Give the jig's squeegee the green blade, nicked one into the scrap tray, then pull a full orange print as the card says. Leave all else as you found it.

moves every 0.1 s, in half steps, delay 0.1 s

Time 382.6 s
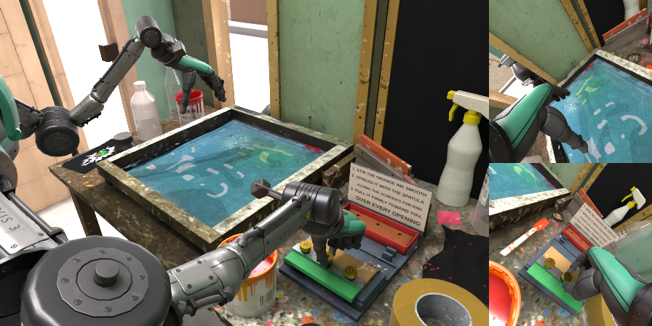C531 R534630377500600500566500575007t514532624i515562625m507544563r490542557l478541552e473558292 L470592481499600500420499441096t515512623i521394624m504394625r487393622l472396602e383594455

R498498499499586502500
R498498499498600501500
R501498498498610501500
R500498500498616499500
R500498500498620501500
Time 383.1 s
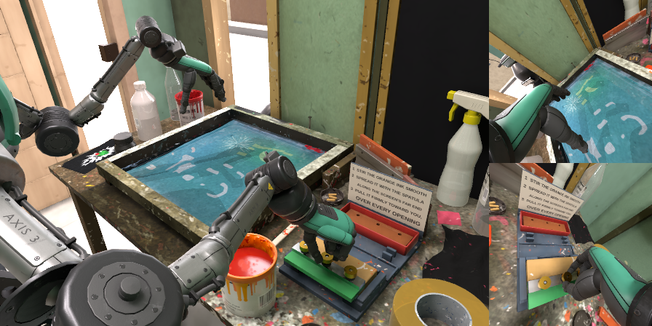C531 R534630377500600501600500500007t515531624i515562625m507544563r490542556l478541551e473567298 L470592481499600500420500441096t515512623i521394624m504394625r487393622l472396602e383594455

R498498501498620501500
R498498501495620503500e511542618
R498498501497618503500
R498498501497584503500
R496498501497538503500
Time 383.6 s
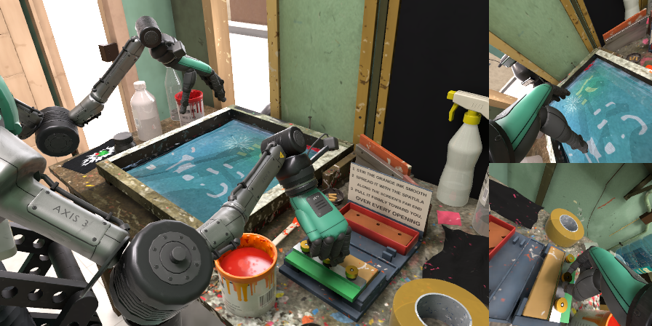C531 R534630378501600502550501414007t514531624i515562625m507544563r490542556l478541551e475580325 L470592481499600500420500441096t515512623i521394624m504394625r487393622l472396602e383594455

hold
hold
hold
hold
hold
R498496499500502500500
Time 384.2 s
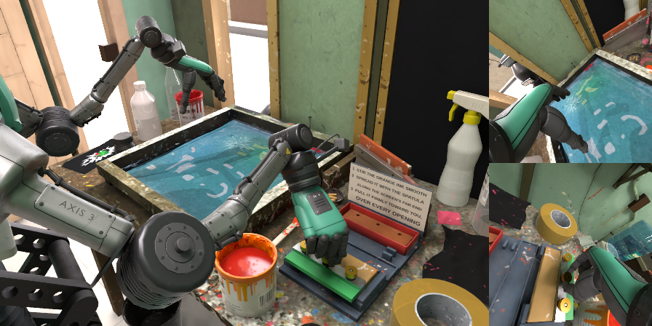C531 R534630378500600500543500410007t515531624i515562625m507544563r490542556l478541551e475581330 L470592481499600500420499441096t515512623i521394624m504394625r487393622l472396602e383594455

hold
hold
R498496499500502500500t503515495i502488496m500501500r500501499
R498496499500496500500t502507498i501495498
R500496500500458500500t500499500i500501500m500499500r500499500
R502496499501412498500m500499500r500499500
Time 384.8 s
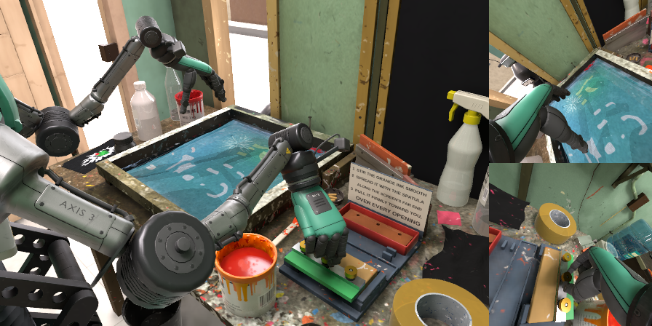C531 R533630378500600500543500410008t515531624i515563625m507545563r490543556l478541551e475581330 L470592481499600500420499441096t515512623i521394624m504394625r487393622l472396602e383594455

R501496496502388499500t499498500i500501500e496466386
R499498496502382501500t499498500i500501500
R499500498502380501500t499497500i500503500
R500502500501380498500t500497500m500500501r500500501
R500500500502382499500t500497500i500503500m500499505r500499504l501498503e492430421
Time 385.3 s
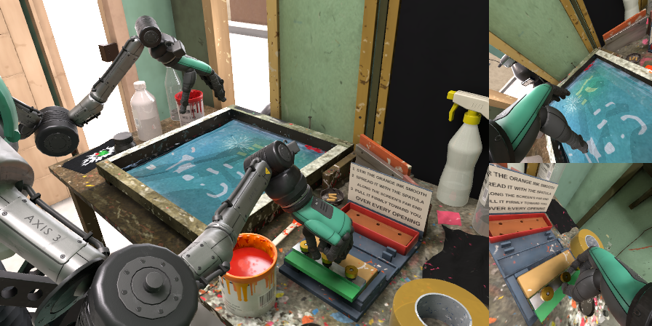C531 R534630377500600500598500481012t515527624i515565625m507544563r490542556l478541551e473572305 L470592480500600500420500441096t515512623i521394624m504394625r487393622l472396602e383594455

R499498502502384499500m499500507r500499503l501498505
R502498501504398499500i500502500r500499506e502444465
R502498501504414501500m500500503
R504498499504424501500m500500502r500500504l500500502
R504498501502426499500m500500502r500500502
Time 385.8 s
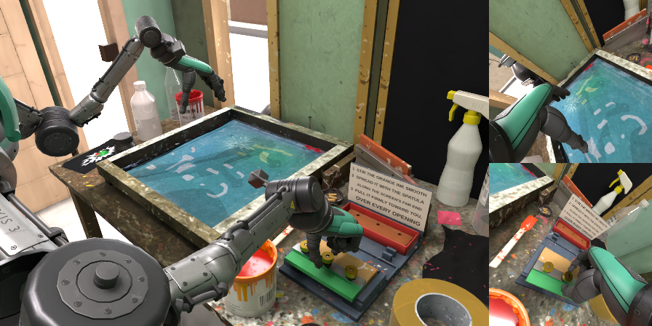C531 R534630377500600499573501569017t515525624i515570625m506544570r490540563l479539556e473558292 L470592481500600500420500441096t515512623i521394624m504394625r487393622l472396602e383594455

R504500499502428499500m500500502r500500502l500500502
R502498501502426499500m500500502r500500502
R499500502502416499500m500500502l500500502
R499500504502404499500m500500502
R501500504502392499500
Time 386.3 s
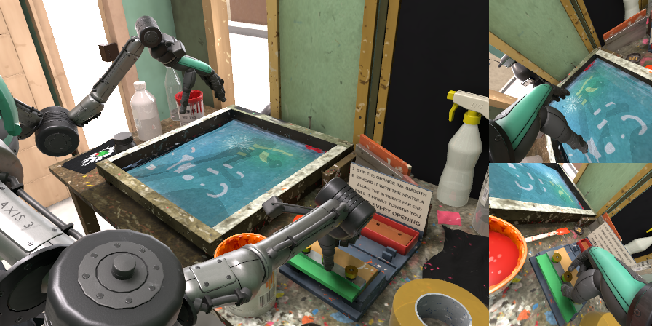C531 R535630377501600499513500599017t515524624i515570625m506543572r490540566l478539559e476561298 L470592481500600500420500441096t515512623i521394624m504394625r487393622l472396602e383594455

R501500504502386499500
R499498504501404498500
R498498501498446499500
hold
hold
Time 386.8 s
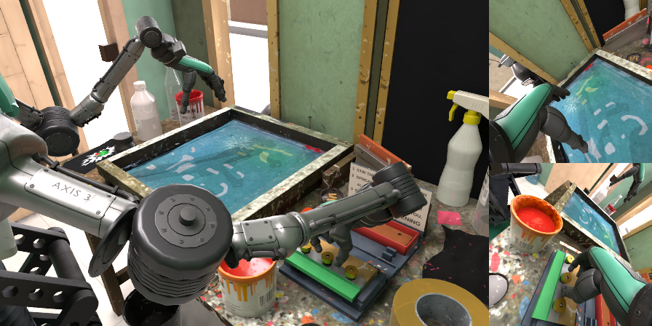C531 R534630378500600501437499578017t515524624i515570625m506543574r490540566l478539560e483566321 L470592481499600500420499441096t515512623i521394624m504394625r487393622l472396602e383594455

hold
R500500500500500500500
Rt501502500
Rt501504500i500497500
Rt500504500
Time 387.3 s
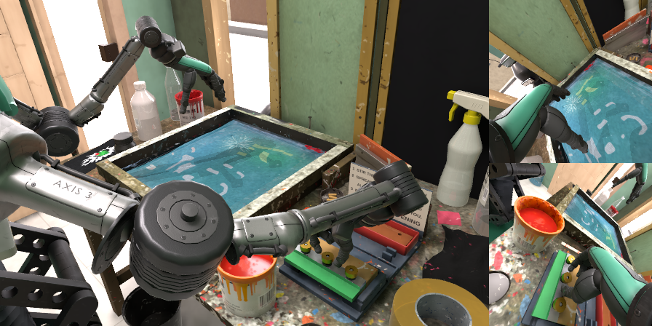C531 R534630378500600500436500577017t515525624i515570625m506543574r490540566l478539560e483566321 L470592481499600500420499441096t515512623i521394624m504394625r487393622l472396602e383594455

Rt500504500
Rt500503500i500497500
Rt500499500
Ri500497500
Ri500497500
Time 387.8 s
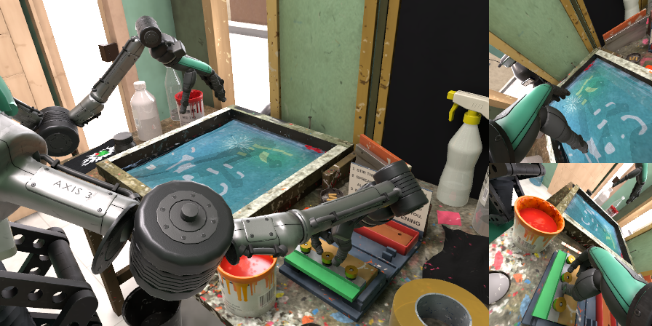C531 R534630378500600500436500577011t515528624i516566625m506543574r490540566l478539560e483566321 L470592481499600500420499441096t515512623i521394624m504394625r487393622l472396602e383594455

Rt500499500i500497500
Rt500505499
Rt501512497i501492497m500500498r500500497l501500498
Rt501513497i501491497m500500497
R500498500500506500500t501509498i501493498m500500497r500500497l501501497
R500500500500542500500m500500497r500500497e487498446
R501500498498586501500i501493498m500500497r500500497l501500498
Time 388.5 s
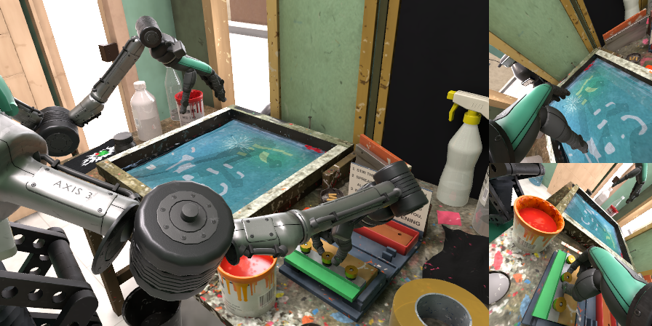C531 R534631378500600500438500578008t515530624i515563625m506543571r490540563l479539557e483566321 L470592481499600500420499441096t515512623i521394624m504394625r487393622l472396602e383594455

R499498496499608502500t501510498i501492498m500500497r500500497l500500498
R499498496500610500500t502512497i501489497m500500497r500500497l500500498
R499498498500598500500t503513496i502487496m500500497l500500498
R498498499502586501500t503514496i502485495m500500497r500501497l500501498
R498498499500578500500m500500497l500501498
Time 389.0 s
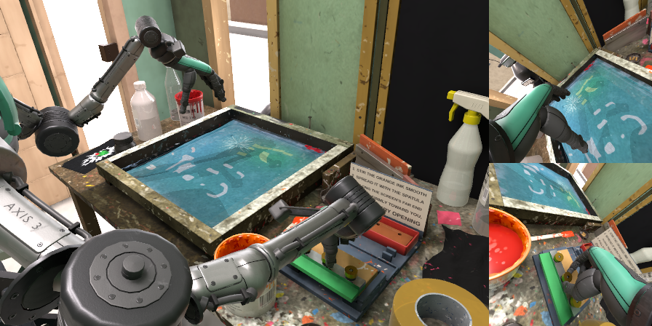C531 R535630377500600499517501599007t514531624i516563625m507543566r490540559l479540554e475562297 L470592481499600500420500441096t515512623i521394624m504394625r487393622l472396602e383594455

R499498498500574500500m500501498l500501498
R499498498500574500500r500501499
R498498499500574500500
R498498499498580499500
R498498499498592501500m500501499r499501499l500501499
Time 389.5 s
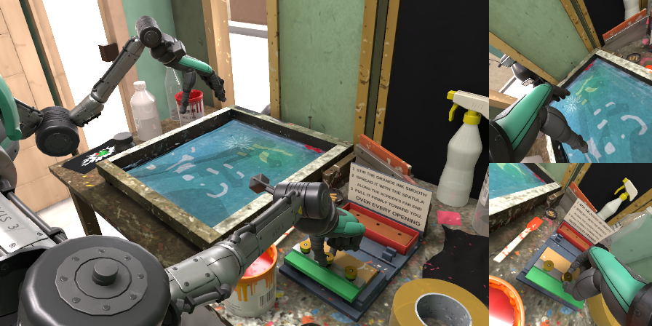C531 R534630377500600500575500566007t514531624i515563625m507544563r490541557l478541551e473558292 L470592481499600500420499441096t515512623i521394624m504394625r487393622l472396602e383594455

R498498499499604502500
R498498499498612499500
R498498499498616499500
R498498499498618501500
R498498499497620503500e513550612
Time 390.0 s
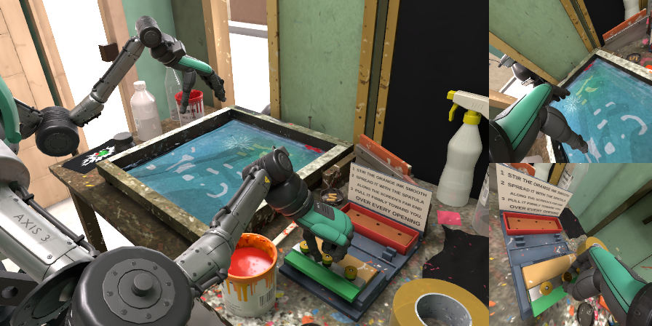C531 R534630378500600501598500481008t514531624i515562625m507545562r490542556l478542551e474571304 L470592481499600500420500441096t515512623i521394624m504394625r487393622l472396602e383594455

R498498501497620503500
R495498503497608503500
R495498503497566503500
R496498501498524501500
hold
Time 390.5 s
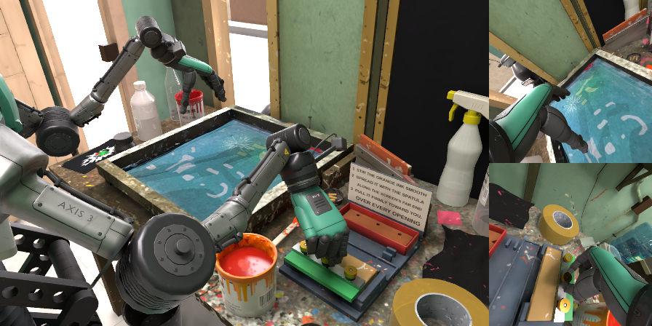C531 R534630378500600501544501410008t514531624i515562625m507545562r490542556l478542551e475580329 L470592481499600500420499441096t515512623i521394624m504394625r487393622l472396602e383594455

Rt503515495i502487496r500501500
R498498499499502502500t502511497i501491497
R500498500499504502500t500503499i500497499r500501500
R500496500500494500500t500499500i500501500r500499500
R501496498501452498500t500499500i500501500r500499500
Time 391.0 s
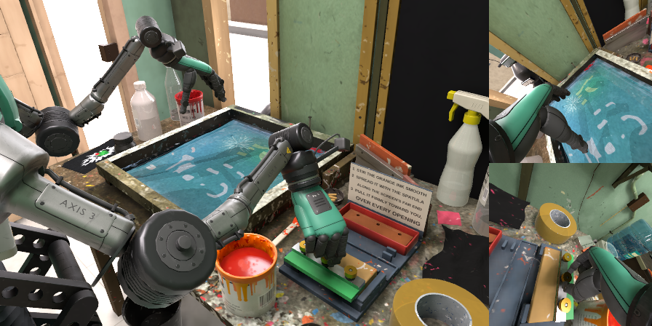C531 R534630378500600500542500409008t515530624i515563625m507545562r490543556l478542550e475580330 L470592481499600500420499441096t515512623i521394624m504394625r487393622l472396602e383594455

R501498496501408498500t500498500i500501500e500476408
R499500496501386498500t500498500i500502500
R499500498502382501500t499497500i500504500
R500500500502382501500i500502500
R500500500502382499500t500497500i500502500m500499504r500499504l500498503e489434405
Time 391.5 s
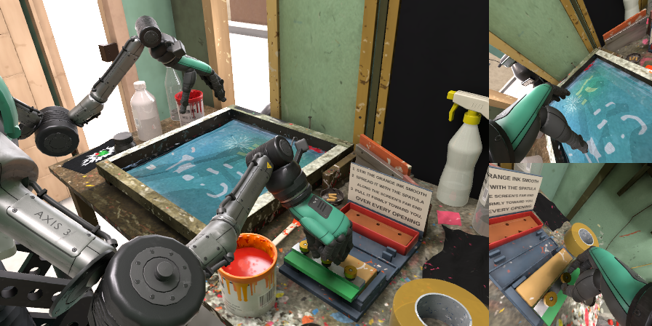C531 R534630377500600500592500462014t515527624i515566625m507545562r490542556l478542550e475574309 L470592481500600500420499441096t515512623i521394624m504394625r487393622l472396602e383594455

R500500500502382499500i500502500m500498507l500499503
R500498500502386499500m500499508r500499507l501498505
R502498501502402501500m500500506l501499503e501448469
R502498501502418501500m499500505r500499504
R504498501504424499500m499500502r500500502l501499503
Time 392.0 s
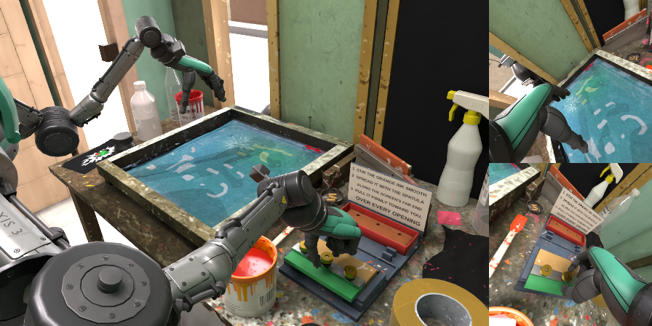C531 R534630377500600499582501558017t515524624i515569625m507544571r490540563l478540555e473559293 L470592481500600500420500441096t515512623i521394624m504394625r487393622l472396602e383594455

R502500501504426499500m500500502r500500502
R504498499502428499500r500500502
R504498501502428499500l500500502
R501498504502420499500
R499500504502406499500
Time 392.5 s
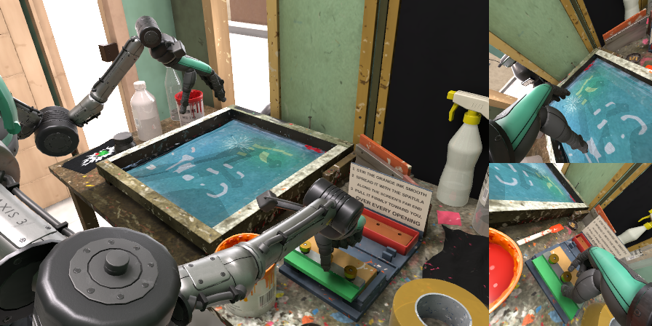C531 R535630377500600500529500596018t515524624i515569625m507543574r490540566l479539559e475559295 L470592481499600500420500441096t515512623i521394624m504394625r487393622l472396602e383594455

R499500504502394499500
R499500502501386498500
R499498504501400498500
R499498504500442500500
hold
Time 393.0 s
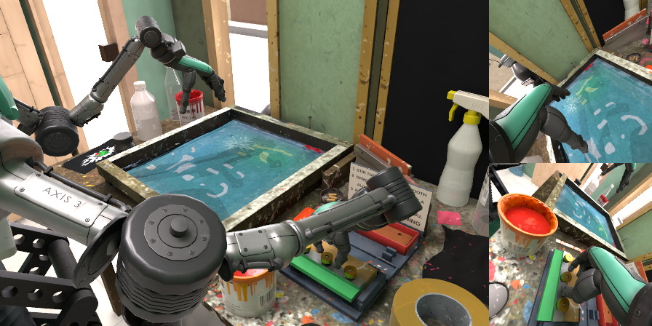C531 R534631378501600501444499583018t515524624i515569625m507543574r490540566l479539560e482565318 L470592481499600500420500441096t515512623i521394624m504394625r487393622l472396602e383594455

R499498496498496499500
hold
hold
hold
hold
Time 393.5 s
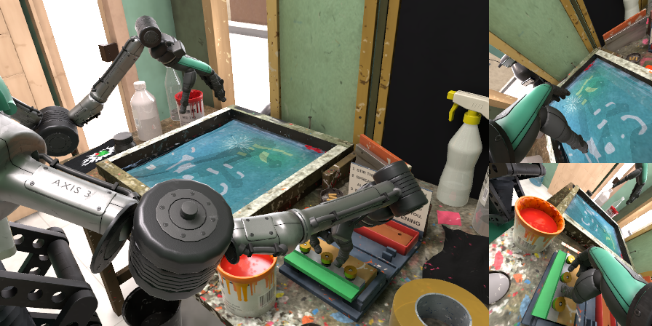C531 R534630378500600501436500577018t515524624i515569625m507543574r490540566l479539560e483565321 L470592481499600500420500441096t515512623i521394624m504394625r487393622l472396602e383594455

R502502501
hold
R500502500
hold
hold
Rt501502500
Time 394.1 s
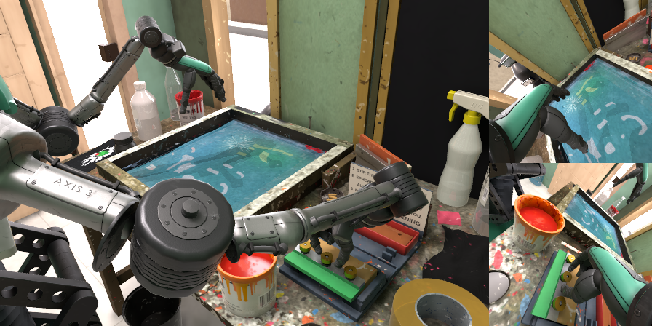C531 R534631378500600501436500577018t515524624i515569625m507543574r490540566l479539560e483565322 L470592481499600500420499441096t515512623i521394624m504394625r487393622l472396602e383594455

Rt501505500i500497500
hold
Rt500504500i500497500
Rt500504500i500497500
Ri500497500
Rt500499500i500497500
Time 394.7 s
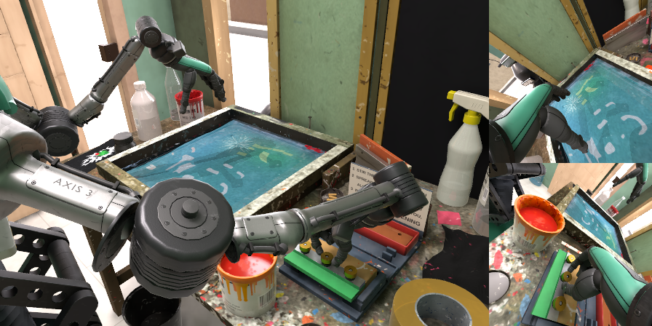C531 R534631378500600500436500577010t515529624i515566625m507543574r490540566l479539560e483565322 L470592481499600500420499441096t515512623i521394624m504394625r487393622l472396602e383594455

Rt500501500i499500500
Rt500506498i500496499m500500499r500500499l500500499
Rt501508498i501494498m500500497r500500497l501500497
R500500500500504500500t500508498i501494498
R500500500500538500500m500500497r500500497l501501497e489498451
R501500498498582501500m500500497r500500497l501500497
R499498496499608502500t502509498i501494499m500500497r500500497
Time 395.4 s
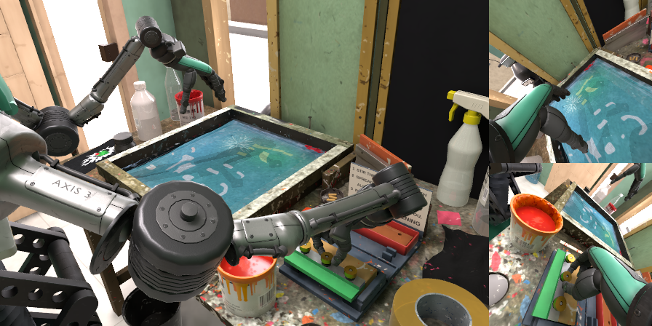C531 R535631378501600500444500583007t515531624i516563624m507544571r490540563l479539557e482565318 L470592481499600500420499441096t515512623i521394624m504394625r487393622l472396602e383594455

R499498496499612502500t503510497i501492498m500500497r500500497l500500498
R497498497502600501500t503511497i501490498m500500497r500500497l500500498
R496498501500586500500t503512496i501488496m500500497l500501498
R496498501500578500500t503514496i502487496m500500497r500501498
R498498501500574500500t504515495i503486495l500501499
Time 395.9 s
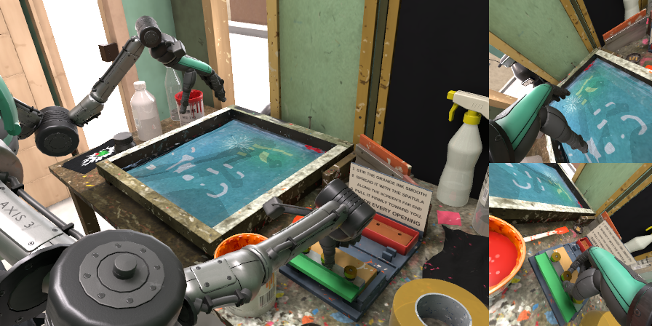C531 R535631377500600499530501595006t514533624i515563625m507544566r490540559l479539553e475560296 L470592481499600500420499441096t515512623i521394624m504394625r487393622l472396602e383594455

R498498501500574500500t504516495i502486496m500501498r500501499l500501499
R496498501500574500500r499501499
R498498501500578500500
R498498501500590500500t505515495r500501499l500501499
R499498502498604499500
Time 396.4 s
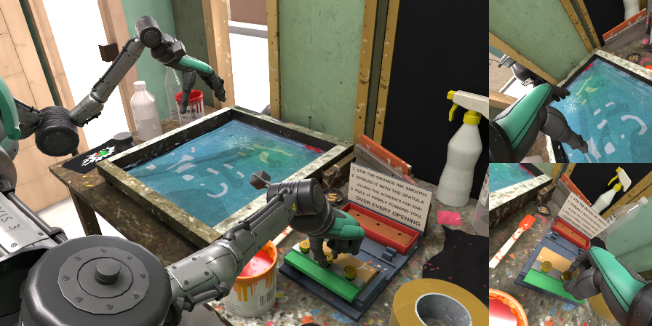C531 R534631377499600500583501556006t514533624i515563625m507545563r490541557l479541552e473559293 L470592481499600500420500441096t515512623i521394624m504394625r487393622l472396602e383594455

R499498504498612499500
R499498504498616499500r499501499
R499498504498618499500e515560598
R499498504498620501500
R501498504498620501500
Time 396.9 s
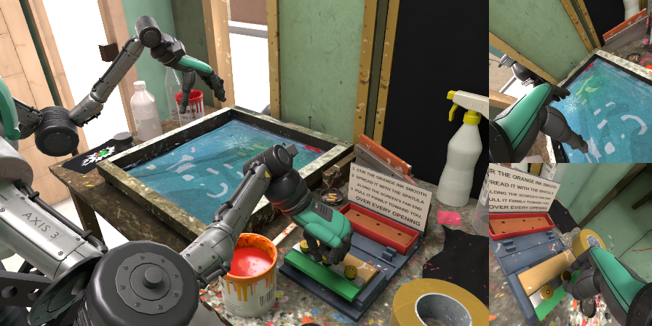C531 R534631377500600501593501463006t515532624i515562625m507545563r490542556l478542551e475573308 L470592481499600500420500441096t515512623i521394624m504394625r487393622l472396602e383594455

R501498502498612501500
R501498502496572501500
hold
hold
hold
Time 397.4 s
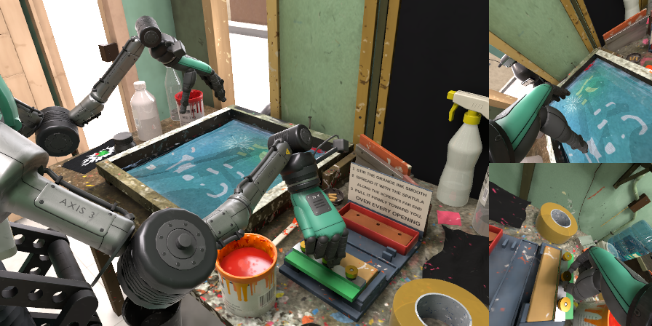C531 R533631378500600500543500410006t514532624i515562625m507545563r489542556l478542551e476580330 L470592481500600500420500441096t515512623i521394624m504394625r487393622l472396602e383594455

R500500500
hold
hold
hold
R500500500
hold
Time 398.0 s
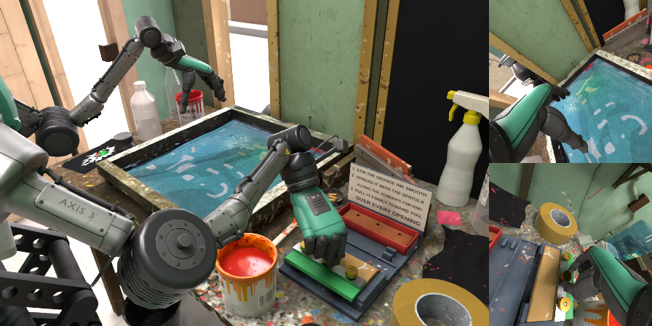C531 R533631378500600500543500410006t515532624i515562625m507545563r489542556l478542551e476580330 L470592481500600500420500441096t515512623i521394624m504394625r487393622l472396602e383594455

hold
hold
R502498501500504500500t502511497i501491497
R504496501500498500500t501503499i501497499
R504496499502458499500t500499500i500501500
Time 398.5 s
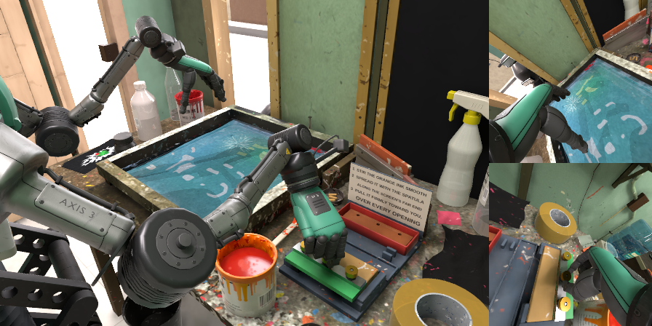C531 R533631378500600500542500409007t515532624i515562625m507545563r489542556l478542551e476580330 L470592481499600500420500441096t515512623i521394624m504394625r487393622l472396602e383594455

R505496497502412499500t500499500i500501500
R503498497501386498500t500499500i500501500
R501500498501382498500t500499500i500502500e494452388
R499500498502382501500t500495500i500504500m500500502r500499502l500499501
R499500498502382501500t500494500i500504500m500499506r500499504l500498504
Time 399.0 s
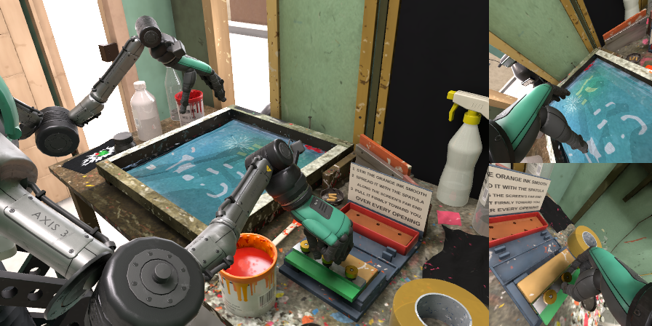C531 R534630378500600500595500470012t515528624i515566625m507545563r489542556l478542551e475574310 L470592481500600500420500441096t515512623i521394624m504394625r487393622l472396602e383594455

R500500500502382501500t500496500m500498507l500499503
R500498500502386499500i500502500m499499507r500499506l501499505e494436442
R500498500502400499500m499500505
R502498499502418499500m500500502r500499505l500500503
R502500499504426501500m500501502r500500502l500500502
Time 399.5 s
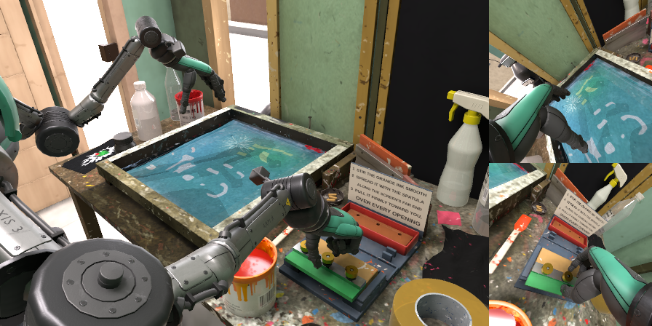C531 R534630378500600499578501562018t515524624i515570625m506543572r490540563l478540557e473559293 L470592481499600500420500441096t515512623i521394624m504394625r487393622l472396602e383594455

R502500501504428501500r500500502
R504498501502428499500l501500501
R502500501502428499500m500500501l501500501
R501500502502422499500
R501500502502408499500l500499501
